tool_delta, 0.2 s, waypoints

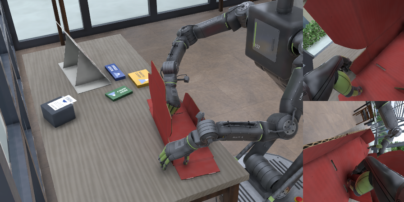R 6 956 1357, -45 87 -19, 45 4 -89, 0, tips 20 31 121, 21 46 124, 5 38 121, -12 47 122, -28 88 110. L 27 953 1054, -5 98 18, 100 6 -6, 60, tips 15 -9 125, 21 -84 125, 4 -84 126, -12 -85 122, -27 -87 109. Base. Camera 975, -4 54 84, 100 7 0

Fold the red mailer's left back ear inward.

R513499513500502499500t499525490i497483491m500498500r500501500l500501500 L510535502498495503499t500500500i500500501m500500500r500500500l500499500 B500500500
